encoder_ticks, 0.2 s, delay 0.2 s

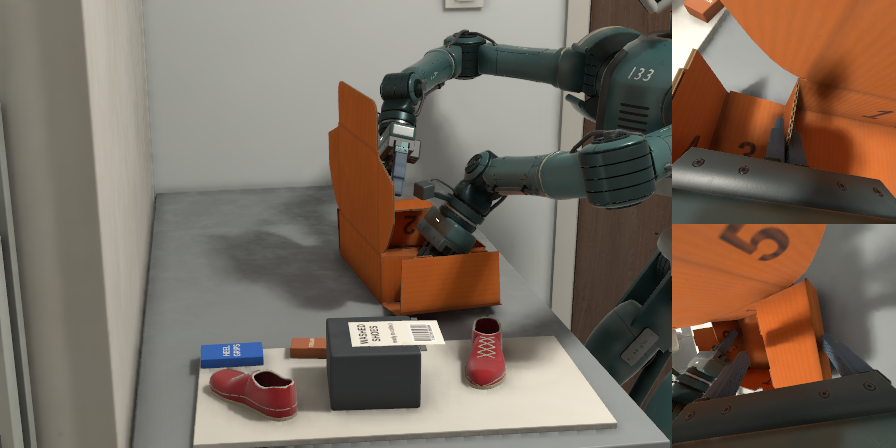R joints 94 49 -97 105 -81 51 -129, 498 -100 105, 22 53 -82, 9 -85 -53, 100. L joints 88 38 -104 115 -138 74 -88, 513 136 33, 61 5 -79, 7 -100 0, 2. Torso joints 331. Base. Camera 846 1620 600, -14 -94 -30, -99 15 -1
3114,2600,947,3243,1132,2629,586,100,3044,2486,861,3355,480,2896,1048,2,331,0,0,2048

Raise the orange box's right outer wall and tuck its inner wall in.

3119,2595,936,3278,1067,2593,658,100,3041,2484,857,3354,467,2896,1052,0,331,0,0,2048
